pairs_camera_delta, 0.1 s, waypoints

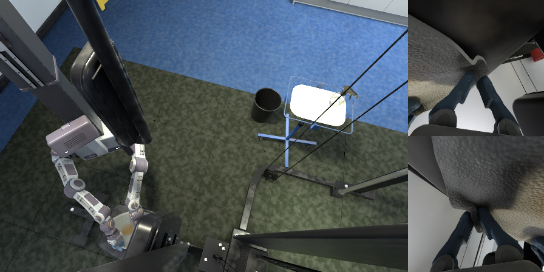R -479 642 1342, 29 87 39, 46 -48 74, 4. L -349 597 1364, 17 91 37, 86 4 -51, 4. Base. Camera 1526, 3 -40 -92

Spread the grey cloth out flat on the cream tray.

R: position x=-20 y=+18 z=-10 rotation rx=-0.3 ry=+0.3 rz=-0.1 grip=+1 | L: position x=-20 y=+20 z=-9 rotation rx=-0.2 ry=+0.1 rz=-0.1 grip=+3 | base forward=+0 left=+0 turn_left=+0.0
